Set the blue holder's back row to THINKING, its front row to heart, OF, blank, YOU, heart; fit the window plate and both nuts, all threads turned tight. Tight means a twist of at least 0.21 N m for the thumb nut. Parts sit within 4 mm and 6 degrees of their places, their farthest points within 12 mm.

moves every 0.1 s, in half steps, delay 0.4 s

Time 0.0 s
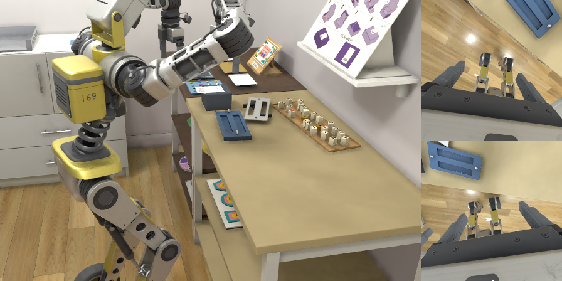C527 R514626632500600500555500417110e517583561 L467637682500600500555500417110e416593733

hold
B501500504
B504500513
B507500526
B511500540
R500500502 L500500502 B514501551
B517501560
R499500504 L498500502 B519501567
B520501572
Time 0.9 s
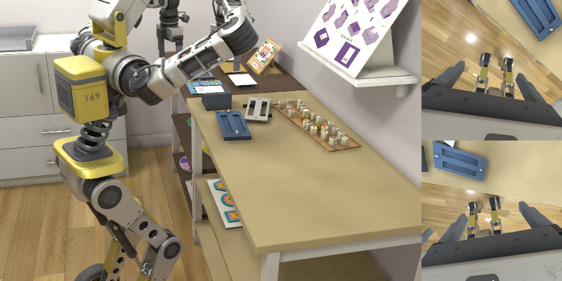C527 R515626638500600500560500420110e520583566 L465637686500600500560500420110e413593734

B520502575
B520502574
B520501571
B518501566
B516501558
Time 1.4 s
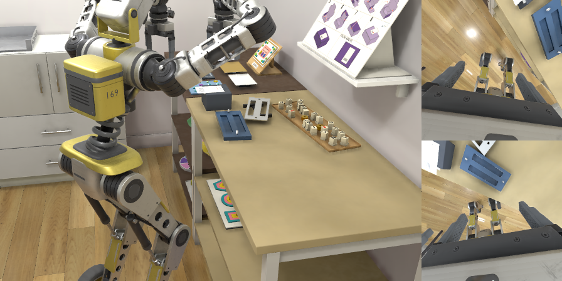C527 R513626669500600500577500437110e536583598 L453637703500600500577500437110e392593736

B513501548
R500500498 B510500537
B507500524
L502500498 B503500511
R502500498
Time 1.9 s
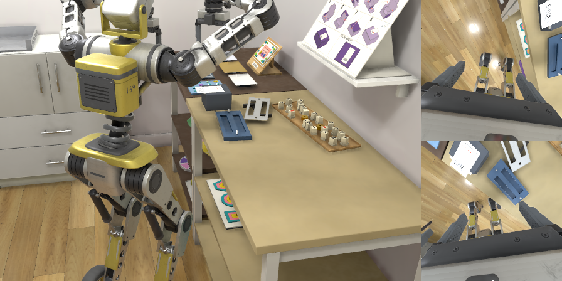C527 R504626698500600500591500458110e544583637 L437637716500600500591500458110e369593733

hold
hold
hold
hold
R500508500e500508500 L500508500e500508500
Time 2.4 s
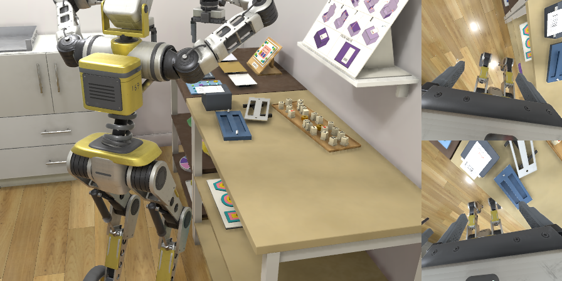C527 R501626705500600500593500464110e544583648 L433637719500600500593500464110e363593731

R500522500e500522500 L500522500e500522500
R500538500e500536500 L500538500e500538500
R500550500e502546500 L500548500e500546502
R500552500e502548500 L500552500e500546502
R500546500e502544500 L500546500e500544500
R500536500e498538500 L500536500e500540500
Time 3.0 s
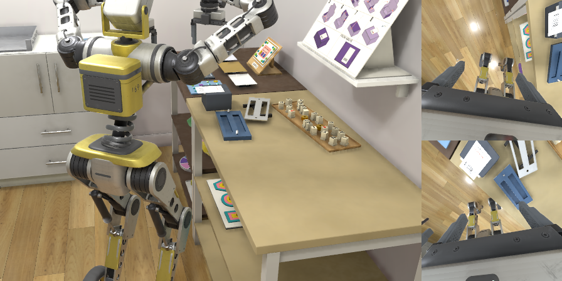C527 R501629705500600500593500464110e545585648 L433640719500600500593500464110e363595731

R500520500e496528499 L500522500e500528498
L500506500
hold
hold
hold
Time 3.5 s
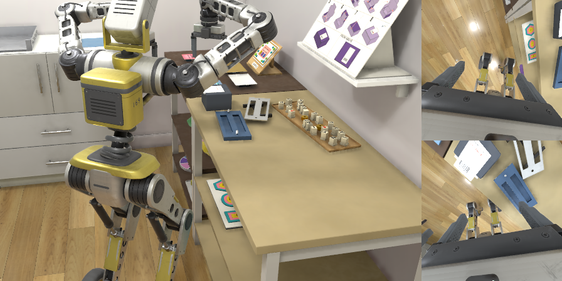C527 R501641705500600500593500463110e545597648 L433652719500600500593500464110e363608731

hold
R507498497500506500460
R515494495500512500460
R526494493500520500460
R534496493500526500460
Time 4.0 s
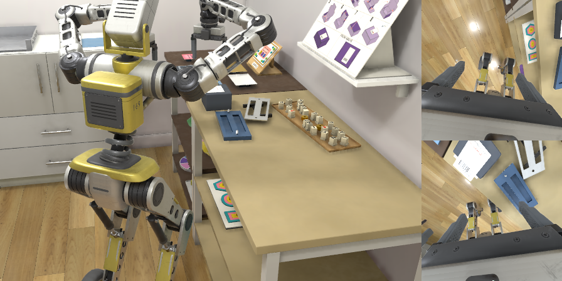C527 R501642705500600500593500464110e545599648 L433653719500600500593500464110e363609731

R543500490502532498464
R547504487502536498500
R549508487503536496500
R549512489505536495500
R547516489507536495500e514512462
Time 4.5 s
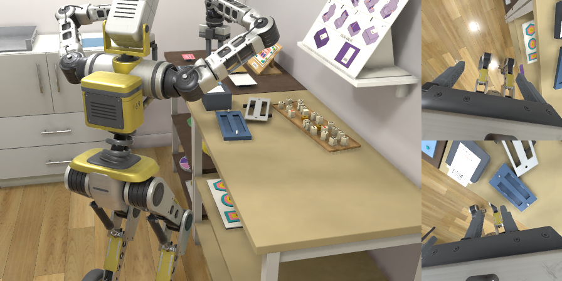C527 R509641703500600501584500445030e547600643 L433653719500600500593500464110e363609731

R547516487509536494500
R545518489512536492500
R545522489513534495500
R545524489513534495500
R545524489514534493500
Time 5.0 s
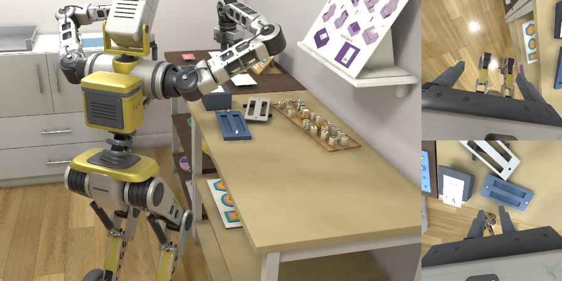C527 R521644700504600505563501422030e551604636 L433653719500600500593500464110e363609731

R545526489516532493500
R545528489517532495500
R545528489517534495500
R545530489517534495500
R545532489517532497500
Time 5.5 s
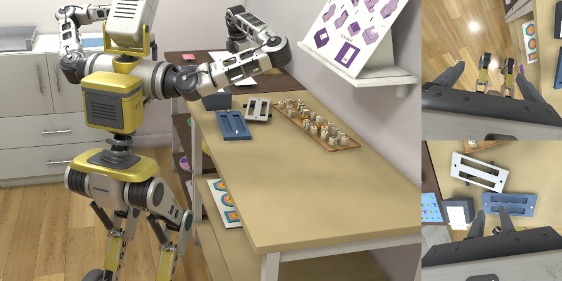C527 R533650697514598515534509407030e555611626 L433653719500600500593500464110e363609731

R545532489519532498500
R545532489518532500500
R545534489518532502500
R547534489518532502500
R547534487518532504500
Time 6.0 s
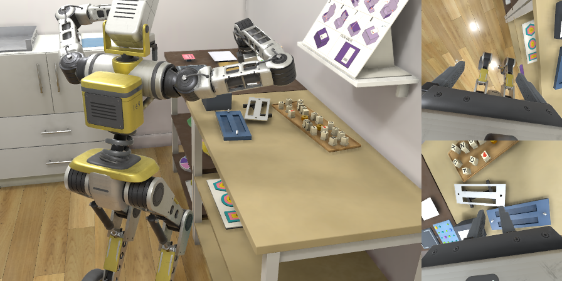C527 R546658694523594525505525403030e558622615 L433653719500600500593500464110e363609731

R547534487517532506500
R547534487515534507500
R549534487513534509500
R549532489514532511500
R549532487514532511500
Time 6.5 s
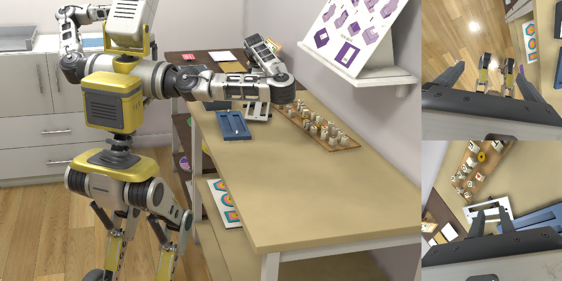C527 R559668690530590533475540412030e558634605 L433653719500600500593500464110e363609731

R549530487512534511500
R549530487512534513500
R549528487512532513500
R549526487512532513500
R549524489512532513500
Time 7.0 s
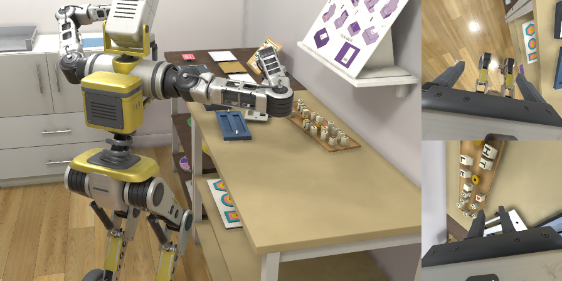C527 R573678687532588534443547433030e555642597 L433653719500600500593500464110e363609731

R547522487512534513500
R547520487512532513500
R543516490510528510500
R536512491509524508500
R526510493507518507500
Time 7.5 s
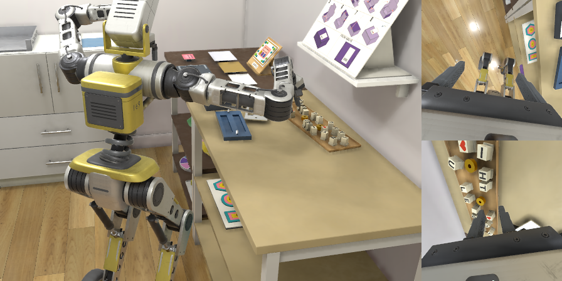C527 R586684684532588534422545457030e554644595 L433653719500600500593500464110e363609731

R519508496505514505500
R513506496504508503500
R507506497502506500500
hold
R500500500500500500500
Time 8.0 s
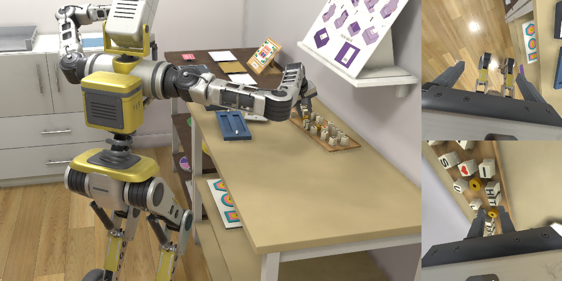C527 R595688681531588534411540480030e554644595 L433653719500600500593500464110e363609731

hold
hold
R499508504493498507500
R499518504483496513500
R499524504478496518500
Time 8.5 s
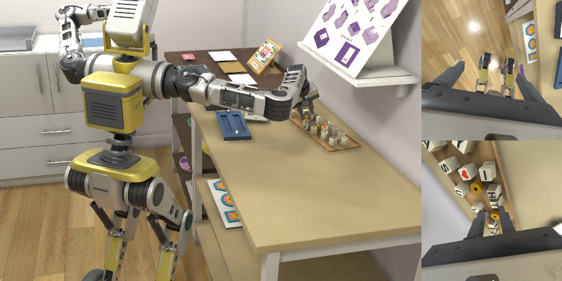C527 R597689681532588534410539483030e554644595 L433653719500600500593500464110e363609731

R500524500477498522500
R500520500475500524500
R500518500475500524500
R500512500478500520500
R500508500480500518500e507488555
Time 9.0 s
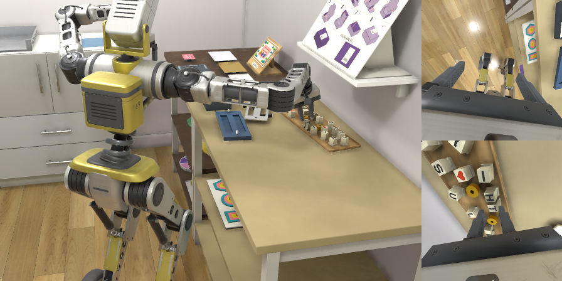C527 R597693682522595524406527477030e557640601 L433653719500600500593500464110e363609731

R498510502485500513500e504500540
R498514502490500508500e502498529
R500508500e501496515
Re500498502
hold
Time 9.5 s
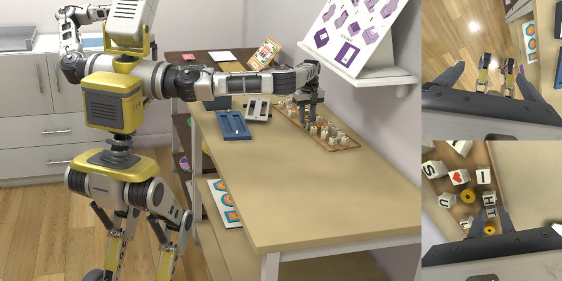C527 R597696682502600503404503474030e560633617 L433653719500600500593500464110e363609731

hold
hold
hold
R500500500500500500480
hold
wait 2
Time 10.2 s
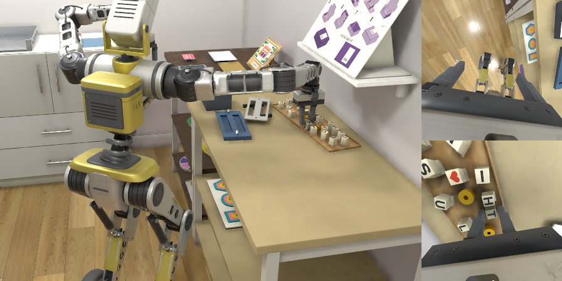C527 R597698682500600500403500474030e560632620 L433653719500600500593500464110e363609731

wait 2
R500494500503500496500
R500488500507500493500
R500488498513500488500
R500490498518500483500
R500488500522500480500
R500482502527500477500
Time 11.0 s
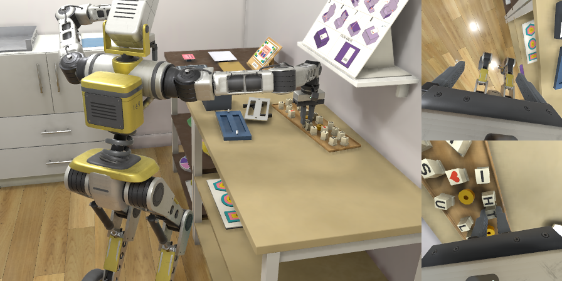C527 R597697682502600502403502474019e560633618 L433653719500600500593500464110e363609731

R500478502527500475500
R498472502525500476500
R481468504518494479500
R459466510510486482500
R431472519501478486500
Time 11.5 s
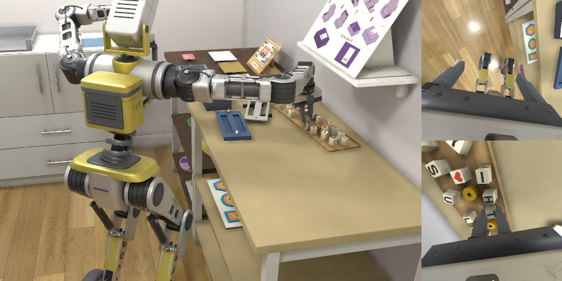C527 R597694682517597519405522476019e558637605 L433653719500600500593500464110e363609731

R409480525492470488500
R401486527486468489500
R403492525483468494500
R412496523479470502500
R422496521476474507500
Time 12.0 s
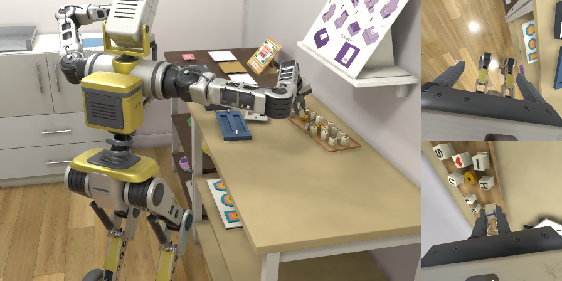C527 R588686684532588535414542472019e554642595 L433653719500600500593500464110e363609731

R431498519475478513500
R438500516474478515500
R440502516474478515500e508462561
R440502516474478517500e506460562
R437502518476478518500
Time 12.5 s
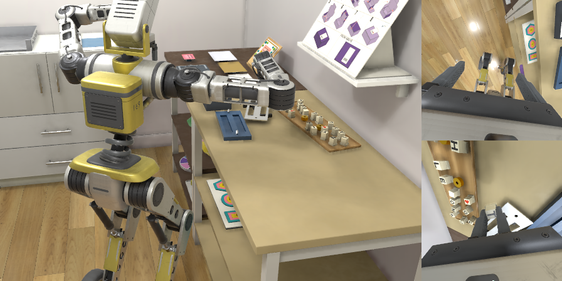C527 R563683691525593528428537442019e557637604 L433653719500600500593500464110e363609731

R431508519480476516500
R433510517485476511500
R438510516490474508500
R448512514495472505500
R463514511500468502500
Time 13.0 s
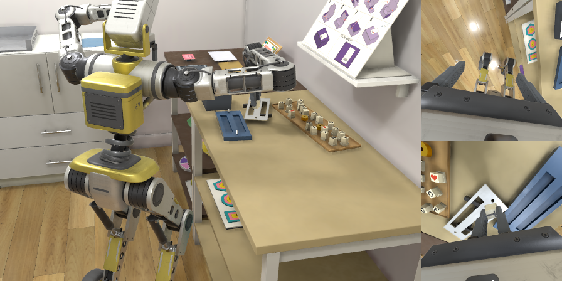C527 R546683695507599508438510422019e560628621 L433653719500600500593500464110e363609731

R476512505500466502500
R487508504500462500500
R496506501500454500500
R500502500500442500500
R502500500500426500500e500496498
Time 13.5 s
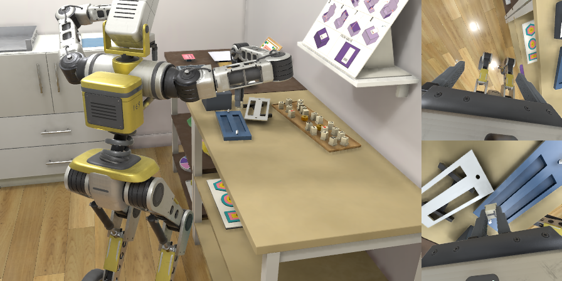C527 R531687699500600500461500408019e559626633 L433653719500600500593500464110e363609731

R500500500500412500500
R500500500500406500500
R500500500500404500500
R500500500500404500500e500500500
R500500500500404500500
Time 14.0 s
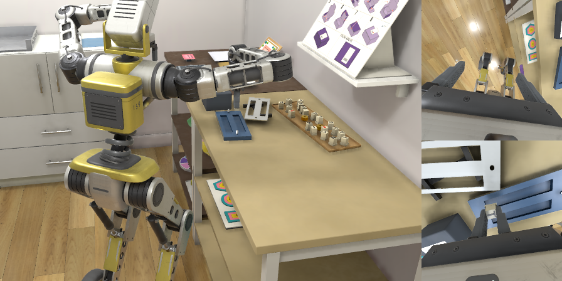C527 R529688699500600500519500402019e559626634 L433653719500600500593500464110e363609731

R500498500500404500500
R500500500500406500500
R500500500500422500500
R500500500500442500500e500498498
R500500500500462500500
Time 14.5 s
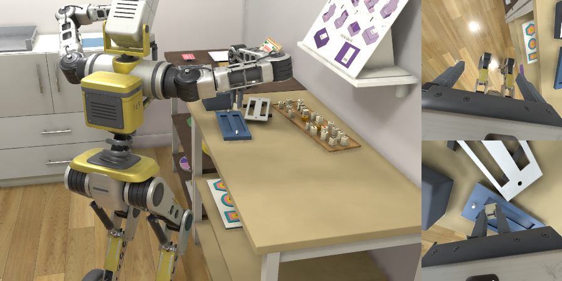C527 R529688700500600500584500446019e559627634 L433653719500600500593500464110e363609731

R500500500500478500500
R500500500500490500500
hold
hold
R500516498
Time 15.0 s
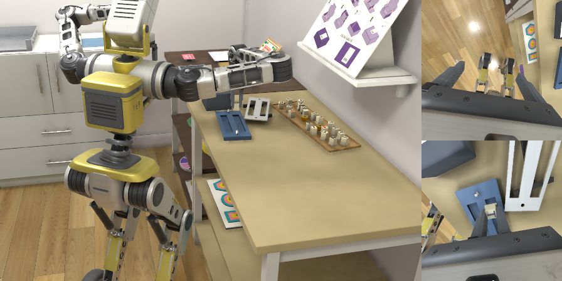C527 R529688699500600500600500508019e559627634 L433653719500600500593500464110e363609731

R500530498
R500532500
R502526502
R500522502
R499518504
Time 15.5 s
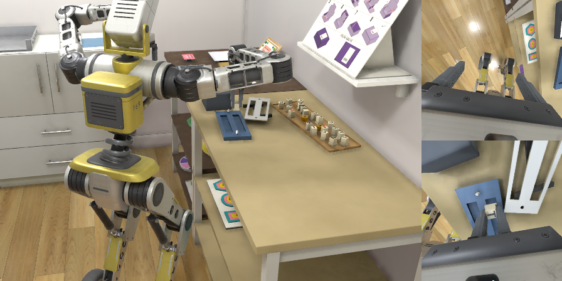C527 R529690699500600500599500512019e559628634 L433653719500600500593500464110e363609731

R499512504
R500508502
hold
hold
R500500500500500500510
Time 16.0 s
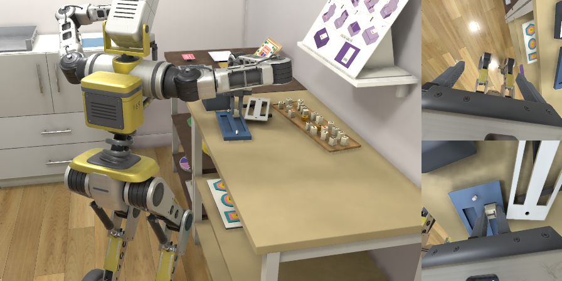C527 R529697700500600500599500512019e559630636 L433653719500600500593500464110e363609731

R500500500500500500507
hold
hold
hold
hold
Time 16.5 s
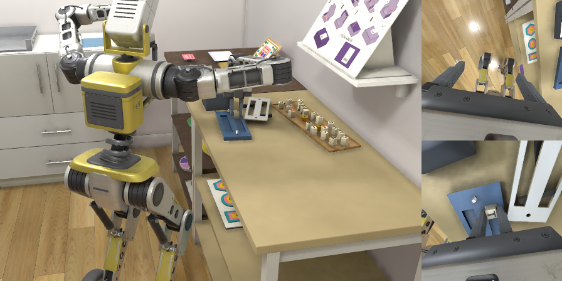C527 R529697700500600500599500512029e559630636 L433653719500600500593500464110e363609731

R500482500
R502464498500502500500
R509464496500512500500
R518476493500524500500e502490482
R526484491500532500500e502494478
R529488489500536500500e503500476
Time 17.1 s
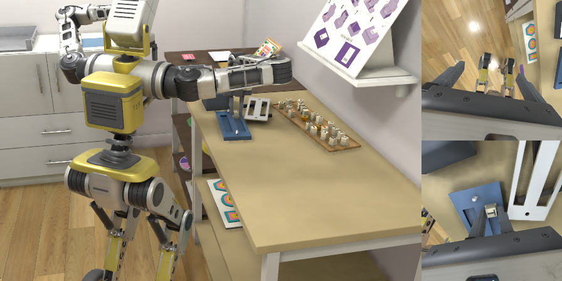C527 R529695700500600500599500512026e559630635 L433653719500600500593500464110e363609731

R531492490502538498500e500500478
R531494490503538496500
R529494489503536496500
R529494489505536497500
R529494489507536497500
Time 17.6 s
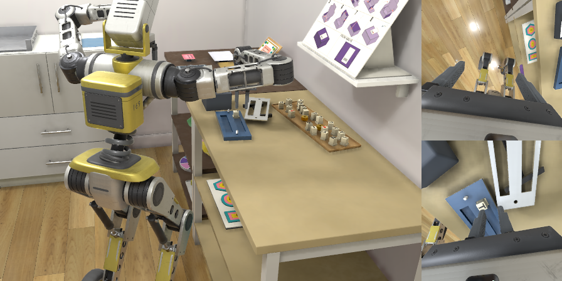C527 R535689698500600500599500486026e560628631 L433653719500600500593500464110e363609731

R529494487509536496500
R529496487509536494500
R527498489509536494500
R526496491511534496500
R529496489513534496500
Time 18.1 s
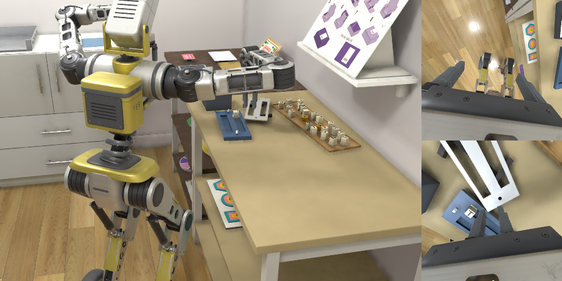C527 R543687695504600505588499453026e560630624 L433653719500600500593500464110e363609731

R529496489513534495500
R526496491513534495500
R526496491515534497500
R527498489515534497500
R529498487515534497500
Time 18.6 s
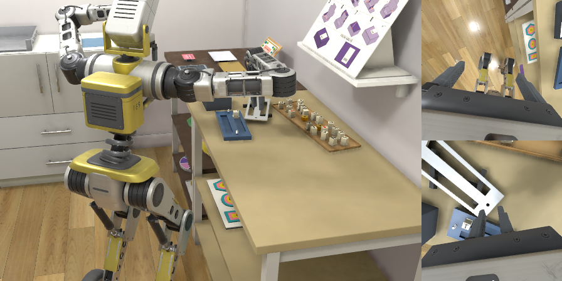C527 R551686692511599513567502426026e560633615 L433653719500600500593500464110e363609731

R529498489516534499500
R527498489516532499500
R527498489516532499500
R529498489516532501500
R529498489518532502500
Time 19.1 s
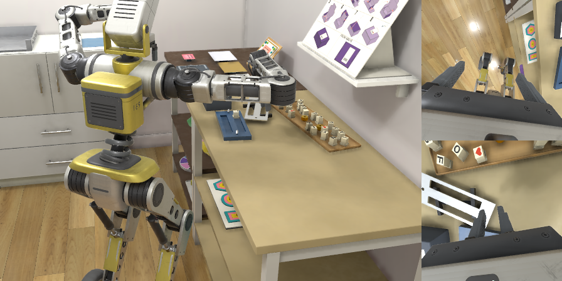C527 R558685689520596521540512409026e558636607 L433653719500600500593500464110e363609731

R529500489518534504500
R529500489517534506500
R529498489515532505500
R529498489515532505500
R529500489515534507500
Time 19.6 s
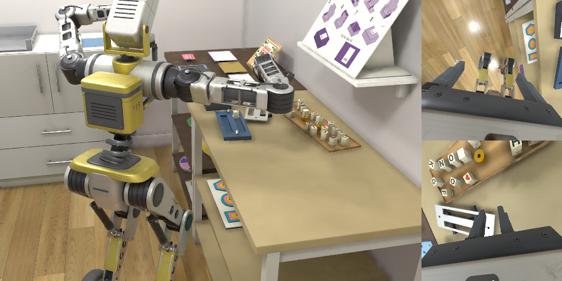C527 R566685686527592530511528404026e556640599 L433653719500600500593500464110e363609731

R529500489515534509500
R529500489514532511500
R531500488514532513500
R529502487512532513500e494512491
R529502489512532513500
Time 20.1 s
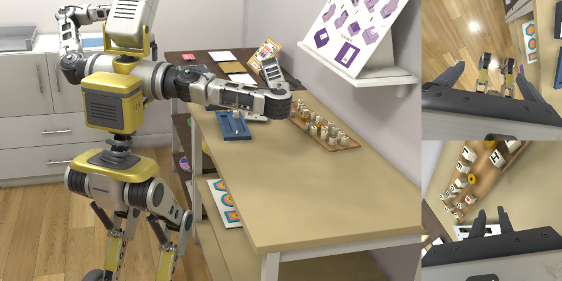C527 R574685683531589533479541411026e554642593 L433653719500600500593500464110e363609731

R531500490512534513500
R531502490512534513500
R529502489512532513500
R529504489512532513500
R529504487512534513500
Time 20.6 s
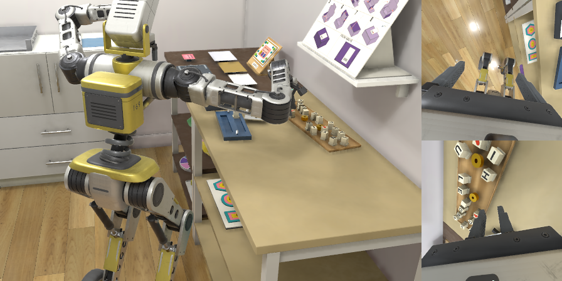C527 R582685680531588535448546428026e552644591 L433653719500600500593500464110e363609731

R529504487512534513500
R529506489512532513500
R529508489512532513500
R527508489510528510500
R522508492509524508500e500508502
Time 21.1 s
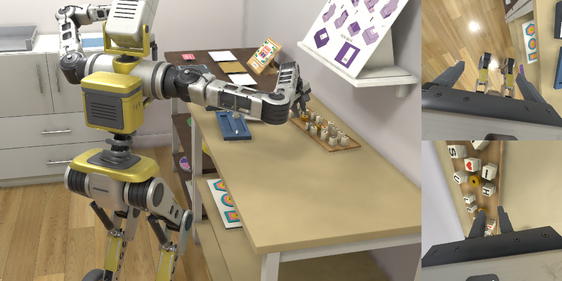C527 R590686677531588534423545454026e552645590 L433653719500600500593500464110e363609731

R516506493507518507500
R511504496505514505500
R507506497502508502500
R504506499502504500500
hold
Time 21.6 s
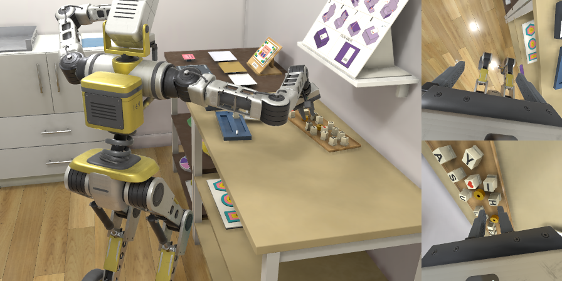C527 R597688675532588535410540481026e551645590 L433653719500600500593500464110e363609731

hold
hold
R500508500493500507500
R500518500485500515500
R500524502480500520500
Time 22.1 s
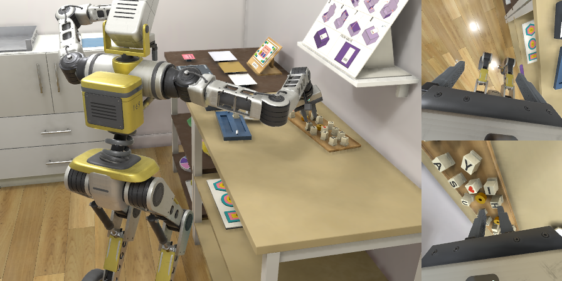C527 R598689674532588535409538487026e551646589 L433653719500600500593500464110e363609731

R500524502475500522500
R500520500473500523500
R500516500475500524500
R500512500478500520500
R500510500480500516500
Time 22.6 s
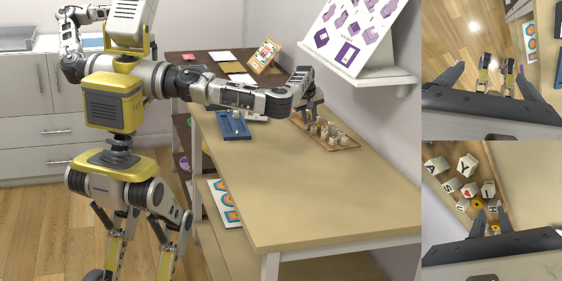C527 R598693674521595524405526483026e554642595 L433653719500600500593500464110e363609731

R500510500485500513500
R500512500492500509500
R500508498495500503500
R500502500
hold
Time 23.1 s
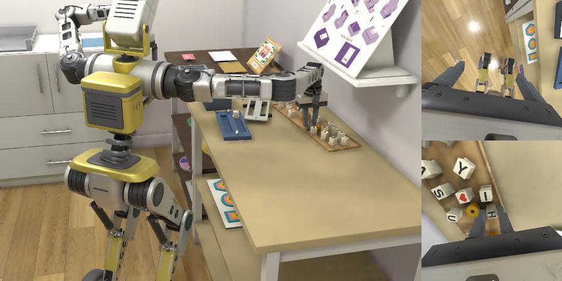C527 R598697674503600503402503480026e559636610 L433653719500600500593500464110e363609731

hold
R500500500502500500484
hold
hold
hold
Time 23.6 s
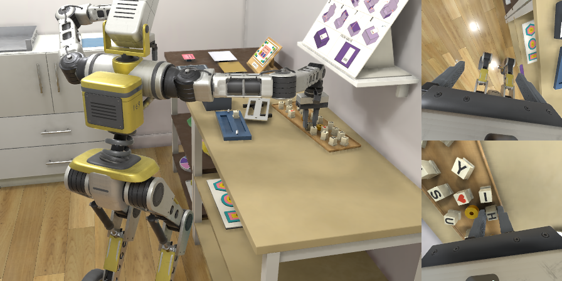C527 R598698674500600500402500480026e560635614 L433653719500600500593500464110e363609731

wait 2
R500494500503500496500
R500488500505500493500
R500488500513500488500
R500490500518500483500
R500488500523500478500
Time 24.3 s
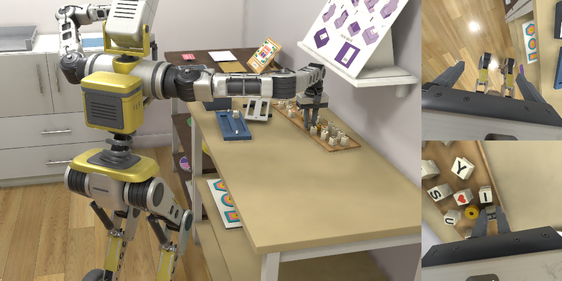C527 R598698674500600500402500480019e560635614 L433653719500600500593500464110e363609731

R500482500527500477500
R500476500527500477500
R498472502527500477500
R480468506522502480500e478532459
R457466512515502487500
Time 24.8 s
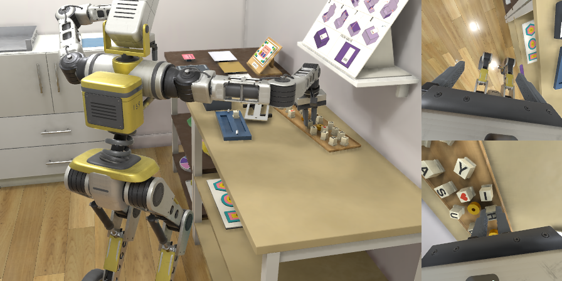C527 R598695674513598514403516481019e557638603 L433653719500600500593500464110e363609731

R431472521507502495500
R409482527502502500500
R400488531499502504500
R398490532495502507500
R400494531487504516500
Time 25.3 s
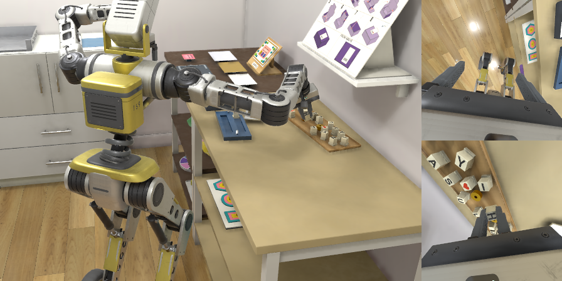C527 R594687676531589534408537487019e551646590 L433653718500600500593500464110e363609731

R404498530479504522500
R413500525474502525500
R420500525472502527500
R417504526472502527500e516452585
R415506526474502525500
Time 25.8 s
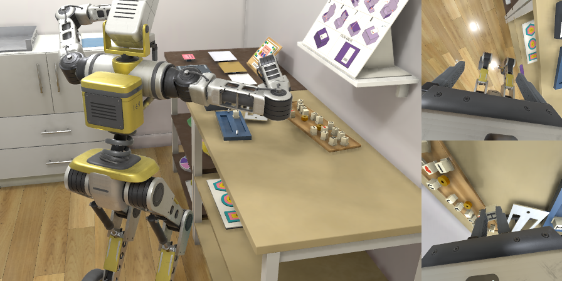C527 R567683683528591530406532489019e554642595 L433653719500600500593500464110e363609731

R420508525482504519500
R426514522489502512500
R444514517495502505500
R461512511
R478510506
